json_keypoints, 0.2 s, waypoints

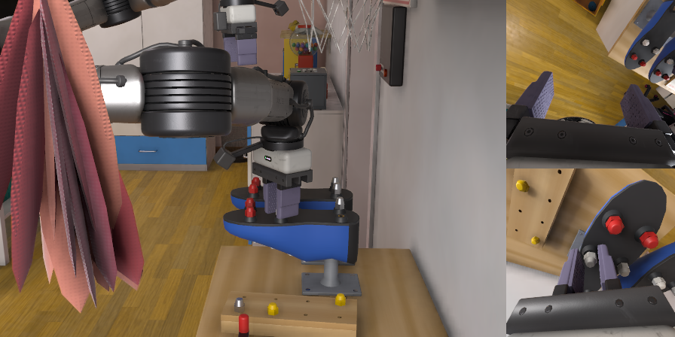R 567 -46 152, 0 0 -100, -43 90 0, 22. L 545 297 362, 5 -4 -100, 13 -99 4, 94. Camera 375 -1044 500, 14 95 -27, 99 -15 -1
{"right": {"points": [567.0, -45.6, 271.7, 576.0, -64.8, 151.7, 557.7, -26.5, 151.7]}, "left": {"points": [539.2, 300.9, 481.4, 552.0, 240.2, 363.9, 537.4, 353.2, 359.2]}}

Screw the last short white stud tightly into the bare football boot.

{"right": {"points": [566.4, -45.7, 271.8, 584.2, -57.4, 151.9, 548.6, -34.2, 151.8]}, "left": {"points": [539.0, 301.0, 481.5, 551.8, 240.3, 364.0, 537.3, 353.2, 359.4]}}
